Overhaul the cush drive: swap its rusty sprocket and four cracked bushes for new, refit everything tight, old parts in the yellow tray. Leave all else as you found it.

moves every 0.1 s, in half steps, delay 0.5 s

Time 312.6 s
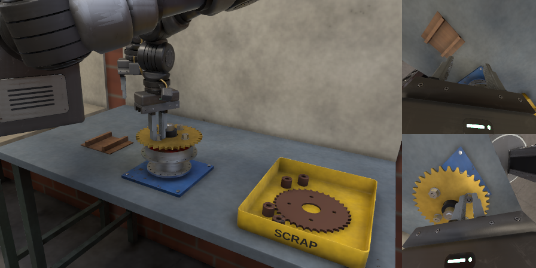C522 R473588456500600500413500451016e519490428 L448578522500600500600500508070e408475555

R500500500501620498500
R500500500500620500500
R500500500500622500500
R500500500500620500500e500498500
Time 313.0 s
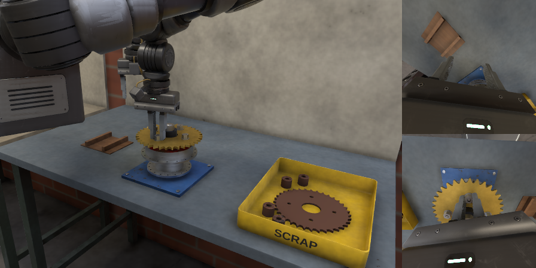C522 R473588456500600500407500536016e519491428 L448578522500600500600500508070e408475555

R500500500500620500500
R500500500500622500500
R500500500501622498500
R500500500501620498500
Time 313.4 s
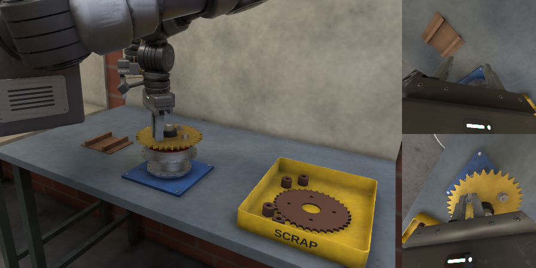C522 R473588456500600500467500594016e520492428 L448578522500600500600500508070e408475555

R500500500500620500500e500502500
R500500500500620500500
R500500500500614500510
R500500500500574500500
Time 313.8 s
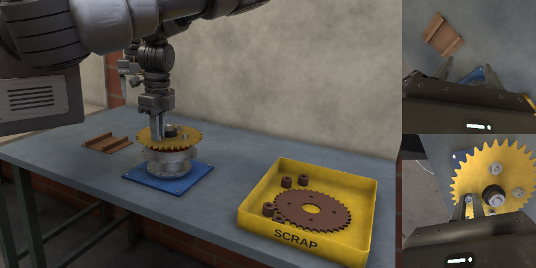C522 R473588456500600500551500586016e520493428 L448578522500600500600500508070e408475555

hold
R500500500500504500500
R500500500500492500500
R500500500500452500500
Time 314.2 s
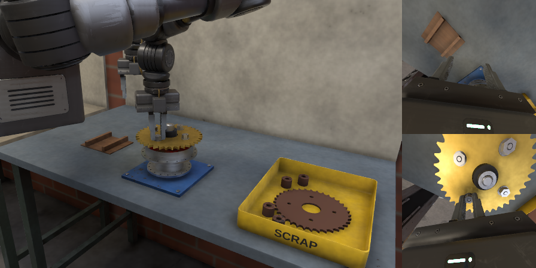C522 R473588456500600500599500516016e520494428 L448578522500600500600500508070e408475555

R500500500500408500500
R500498500500384500500e497490501
R500498500500380500500
R500500500500380500500
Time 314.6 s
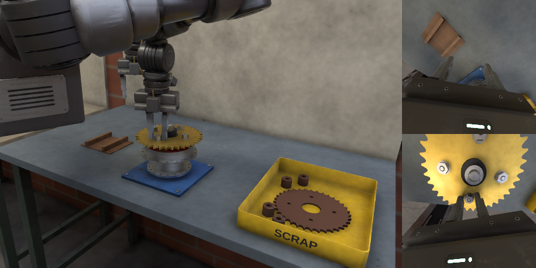C522 R473588456500600500599500484026e520495428 L448578522500600500600500508070e408475555

R498500499500378500500e500494500
R500500500500380500500
R500500500500378500500
R500500500500380500500e497492501
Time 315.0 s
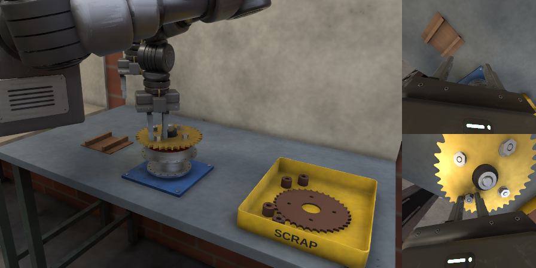C522 R473588456500600500593500538026e520494428 L448578522500600500600500508070e408475555

R501500498500378500500
R500500500500380500500
R498500499500380500500
R500498500500378500500e495490502
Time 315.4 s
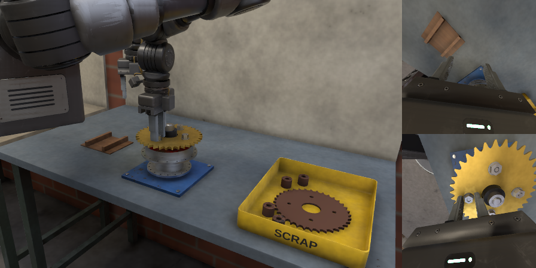C522 R473588456500600500531500595026e520493428 L448578522500600500600500508070e408475555

R500500500500378500500
R500500500500380500500
R498500499500380500500
R500498500500378500500e498492499
